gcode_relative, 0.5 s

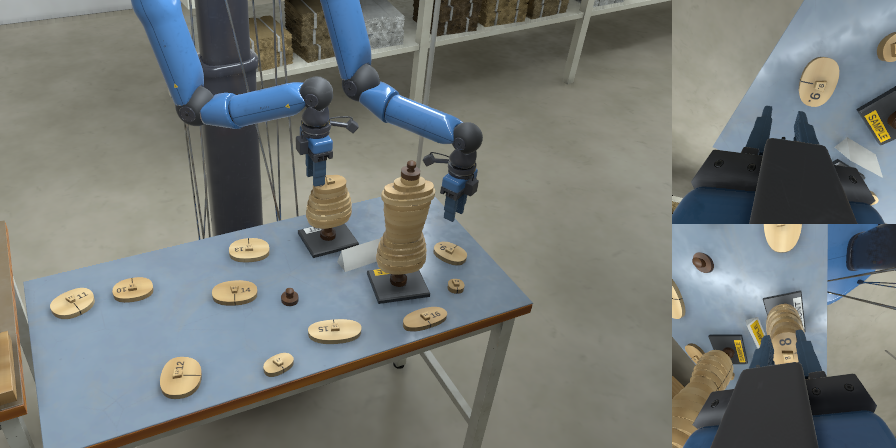R 341 81 216, 0 0 -100, -100 1 0, 34. L 459 423 93, -1 0 -100, 44 -90 0, 34. Base. Camera 1633 -470 1166, -71 34 -62, 41 91 3

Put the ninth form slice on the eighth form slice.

T1 G91 G1 X1.9 Y-128.8 Z-38.8 A0.3 B0.0 C-1.6 S33.8
T2 G91 G1 X52.1 Y-30.7 Z-40.4
